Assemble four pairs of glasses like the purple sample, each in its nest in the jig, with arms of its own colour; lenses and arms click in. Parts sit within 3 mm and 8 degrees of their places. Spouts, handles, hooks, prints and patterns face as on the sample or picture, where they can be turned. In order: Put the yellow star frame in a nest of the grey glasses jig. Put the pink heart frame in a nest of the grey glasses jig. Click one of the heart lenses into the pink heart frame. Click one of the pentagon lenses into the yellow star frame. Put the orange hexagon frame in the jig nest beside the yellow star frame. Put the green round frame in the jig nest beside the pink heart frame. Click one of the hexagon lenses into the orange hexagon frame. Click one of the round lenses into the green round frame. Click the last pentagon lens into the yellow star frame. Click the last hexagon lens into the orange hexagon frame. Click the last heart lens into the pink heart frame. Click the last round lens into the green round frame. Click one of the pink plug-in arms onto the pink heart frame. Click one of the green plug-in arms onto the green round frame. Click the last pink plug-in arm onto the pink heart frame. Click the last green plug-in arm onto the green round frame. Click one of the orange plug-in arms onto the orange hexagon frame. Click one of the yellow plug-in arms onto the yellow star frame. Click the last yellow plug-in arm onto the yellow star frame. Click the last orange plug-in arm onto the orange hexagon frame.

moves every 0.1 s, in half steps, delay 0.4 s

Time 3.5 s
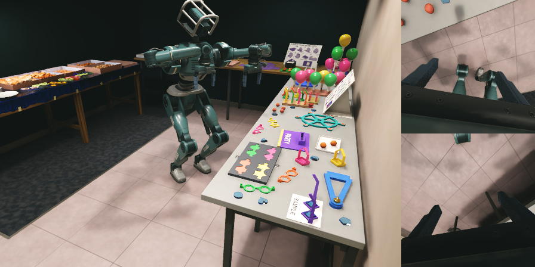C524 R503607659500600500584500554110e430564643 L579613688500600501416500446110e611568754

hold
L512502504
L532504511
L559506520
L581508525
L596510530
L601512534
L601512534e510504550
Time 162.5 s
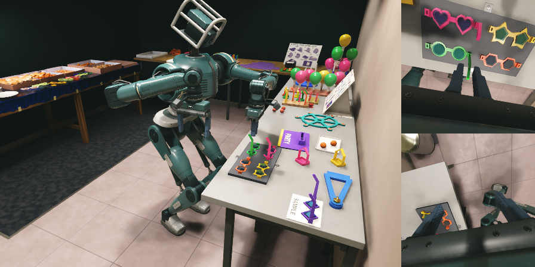C524 R491607493500600499410500543100e419574504 L558624536500600500456500410019e586579606

L579550548
L564560538500500500500e531530554
L548560529e522526543
L531550521e513520529
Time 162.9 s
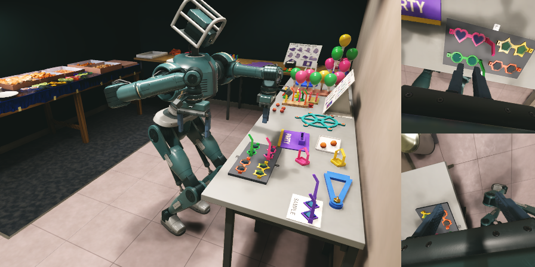C524 R491607493500600499410500543100e419574504 L575618546500600500456500410019e596579618

L522538512
L511522507
hold
hold
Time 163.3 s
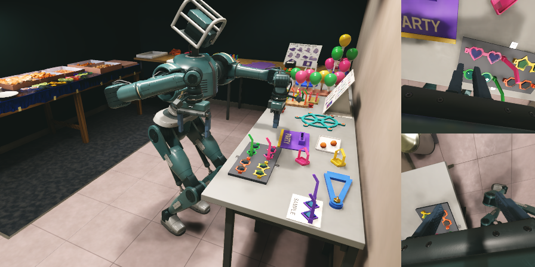C524 R491607493500600499410500543100e419574504 L587630554500600500456500410019e601585628

hold
hold
B501500501
B506504510
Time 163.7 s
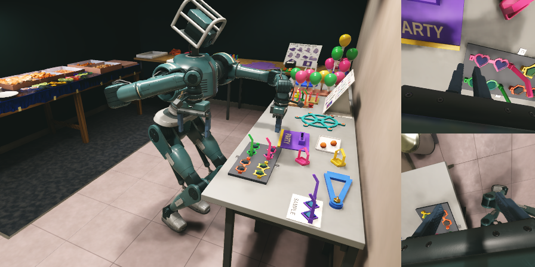C524 R491607493500600499410500543100e419574504 L589634555500600501456500410019e601587629

B515513527
B524522545
B529528556
B531529560
B529526555
B523520543
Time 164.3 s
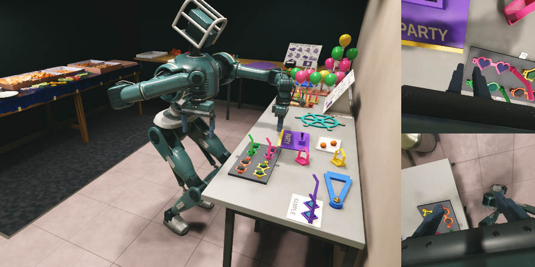C524 R507607494500600499407500537100e435574500 L601634563500600501463501407019e608586637

B513512525
hold
hold
hold
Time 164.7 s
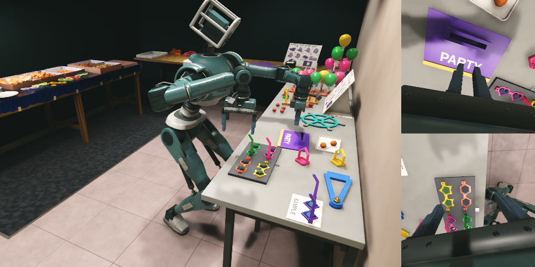C524 R545607501500600499402500521100e472574495 L626634584499600500478500402019e620586658

hold
hold
hold
L508496521
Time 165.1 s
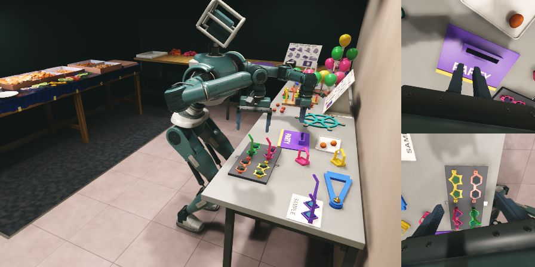C524 R547607502500600499402500520100e475574495 L627634586500600500480500402019e621586660

L516490544
L525484571
L531480589500502500500
L536478600
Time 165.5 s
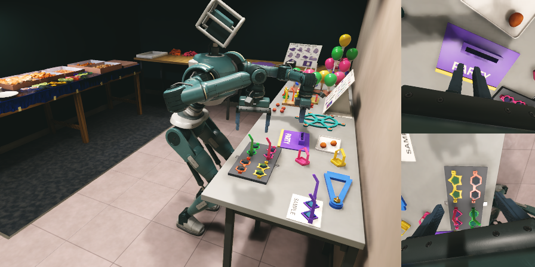C524 R547607502500600499402500520100e475574495 L628633589500600500480500402019e621586662

L535476603501504502500
L535478603501504502500e488488592
L536480605500504500500e483486590
L536486605500506500500e477488589
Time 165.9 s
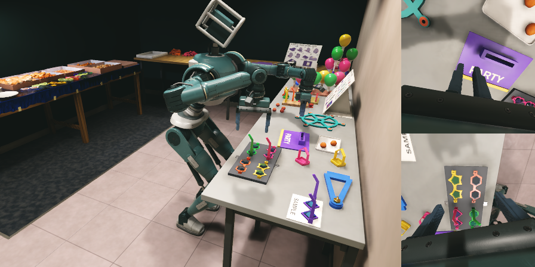C524 R547607502500600499402500520100e475574495 L634629605500600500479500402019e622586679

L537488606502506499500
L536490605503504501500
L536494605501504502500
L539498605500504500500
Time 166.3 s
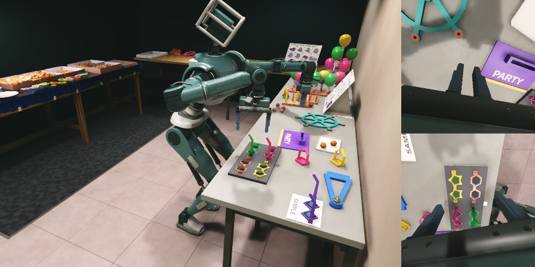C524 R547607502500600499402500520100e475574495 L641625628500600500475500403019e618583698

L539500605502506499500
L537500606502506499500
L537500606500504500500
L536502605500504500500
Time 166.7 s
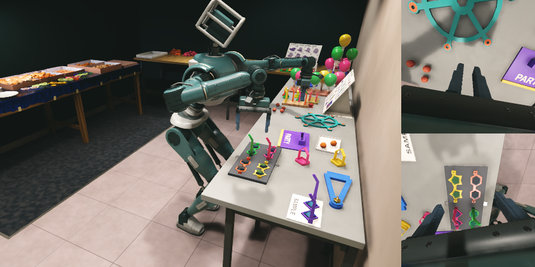C524 R547607502500600499402500520100e475574495 L650624653499600500472500404019e611583714

L536504605500504500500
L537504606502504499500
L537504606502506499500e480492524
L538506603e483492518
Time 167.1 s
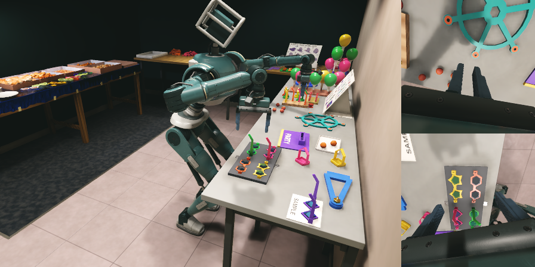C524 R547607502500600499402500520100e475574495 L657624673499600500468500405019e603582724

L538506603500504500500e488494512
L536508605500506500500
L536510605
L534510597502502499500
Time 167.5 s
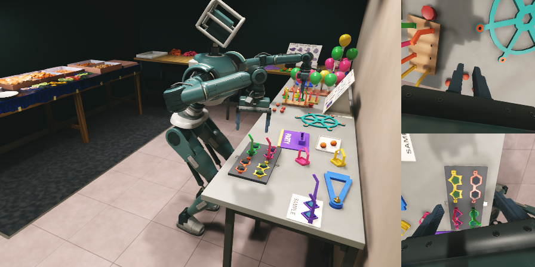C524 R547607502500600499402500520100e475574495 L664625696499600500465500406019e598581729

L531508584
L525506567502502499500
L519506549
L510502527
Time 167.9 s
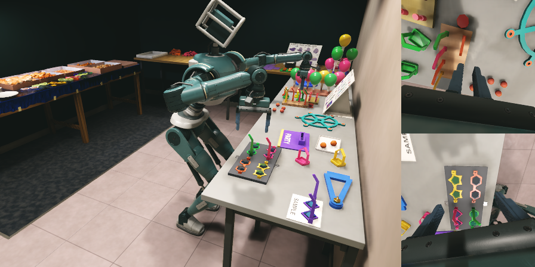C524 R547607502500600499402500520100e475574495 L671627718499600500463499407019e598581729

L505500509
hold
hold
L500518500
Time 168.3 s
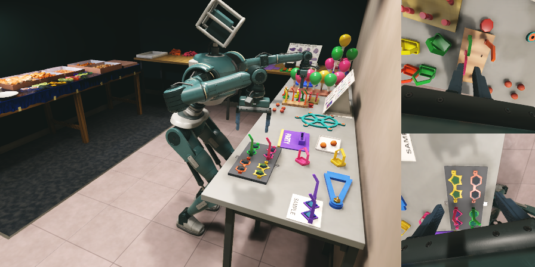C524 R547607502500600499402500520100e475574495 L675628730499600500462500408019e601581727

L498536501
L497550499
L500552500
L500546500
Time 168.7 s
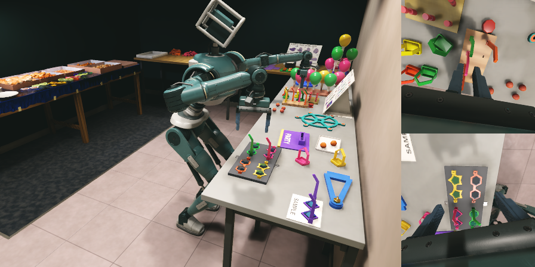C524 R547607502500600499402500520100e475574495 L675629730499600501462500408019e601581727

L500534500
L500520500
L502510499
hold
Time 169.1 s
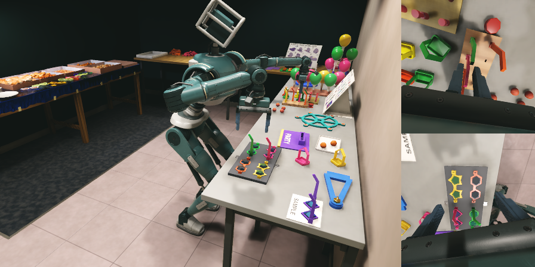C524 R547607502500600499402500520100e475574495 L675640730499600501462500408019e600584727

hold
L498500501500502500481
hold
L500500500
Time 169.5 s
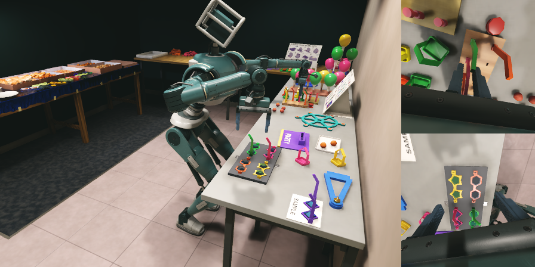C524 R547607502500600499402500520100e475574495 L675642730499600501462500408019e600585727

hold
hold
hold
L500478500
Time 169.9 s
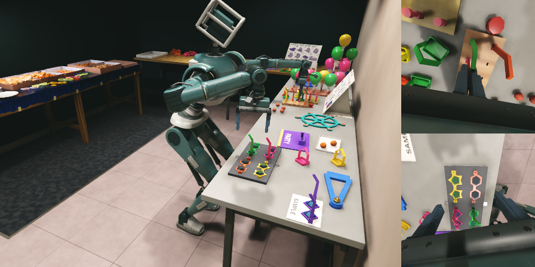C524 R547607502500600499402500520100e475574495 L675642730499600501461500408005e600585727

L497454495
L488440477
L476442454
L462458427
L454474411
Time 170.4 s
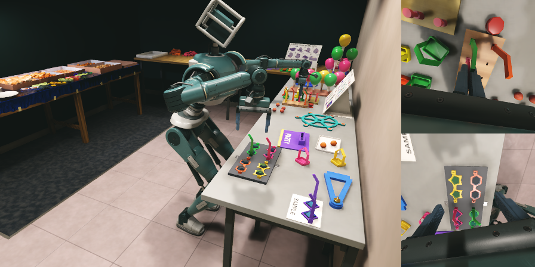C524 R547607502500600499402500520100e475574495 L675639730499600501461500408005e600584727

L449482402e483492518
L449484402e492492510
L448484400e499494503
L448486400499502503500
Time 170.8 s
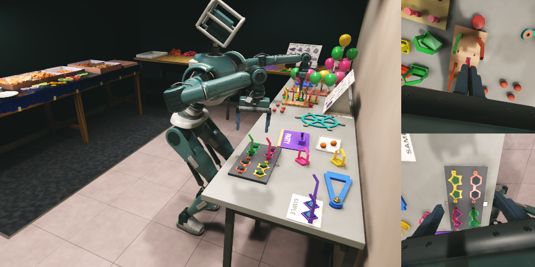C524 R547607502500600499402500520100e475574495 L669629718500600501461501408005e595582732

L448486400
L450488399
L448490400
L448490400500502500500
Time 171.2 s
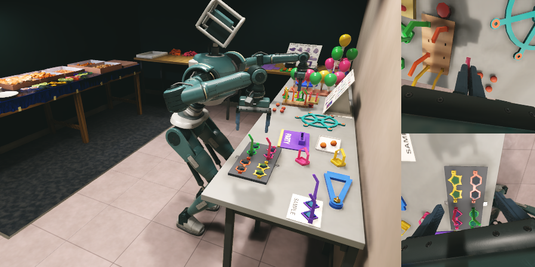C524 R547607502500600499402500520100e475574495 L659625697500600501461501408005e594581733

L448494400
L451496401498502501500e535500462
L449498402e539498453
L449498402e540500447
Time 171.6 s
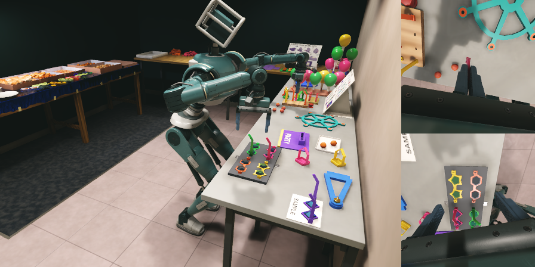C524 R547607502500600499402500520100e475574495 L647622673500600502460501408005e599581728

L449500402e543502436
L449500402500502500500e540502435
L449500402e541502421
L449500402498502501500e537502419
